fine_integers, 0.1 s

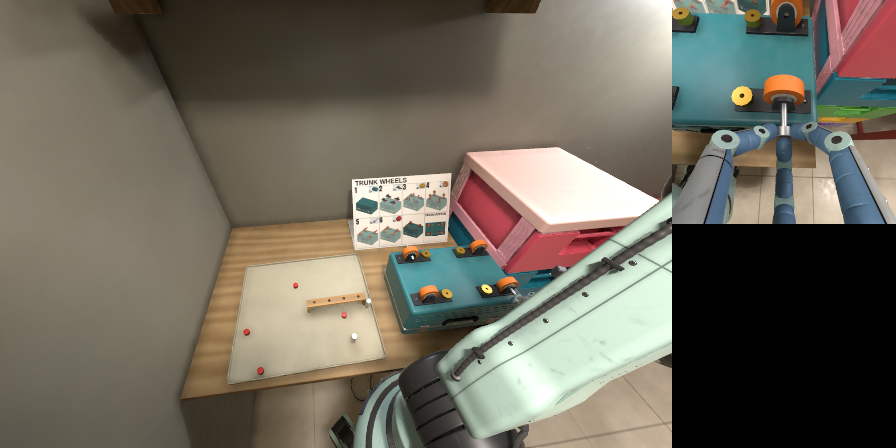R -34 -407 191, 53 -30 -79, -77 -57 -30, 8, tips 0 -17 146, 14 8 147, -3 2 140. Base. Camera 38 160 757, 58 -44 -69, -60 -80 0
-3405,-40694,19144,25923,-14541,10104,826,0,-1660,14601,1352,811,14654,-334,222,14012,0,0,0

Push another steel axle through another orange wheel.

-2862,-40969,19150,25894,-14514,10201,0,-100,-647,14152,613,-489,14035,-308,214,13995,-11,-3,0
